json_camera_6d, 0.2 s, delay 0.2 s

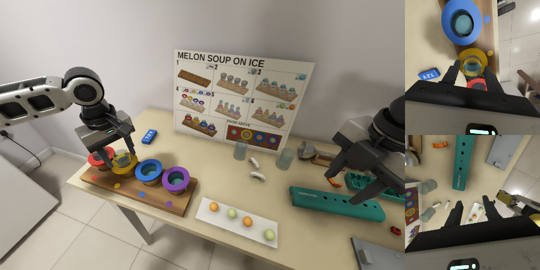R 270 95 306, 0 74 67, 25 65 -72, 46. L -230 60 454, 1 75 67, -70 48 -53, 54. Base. Head 10 42. Camera 439, 0 -74 -67
{"right": {"position": [0.270, 0.095, 0.306], "rotation": [0.969, -0.169, 0.182, 0.249, 0.652, -0.717], "gripper": 0.046}, "left": {"position": [-0.230, 0.060, 0.454], "rotation": [0.713, 0.464, -0.526, -0.701, 0.478, -0.529], "gripper": 0.054}, "base": [0.000, 0.000, 0.000], "head": [0.176, 0.733]}

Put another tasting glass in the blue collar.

{"right": {"position": [0.270, 0.095, 0.306], "rotation": [0.969, -0.170, 0.182, 0.249, 0.651, -0.717], "gripper": 0.046}, "left": {"position": [-0.185, 0.023, 0.435], "rotation": [0.713, 0.464, -0.526, -0.701, 0.480, -0.527], "gripper": 0.054}, "base": [0.000, 0.000, 0.000], "head": [0.176, 0.733]}
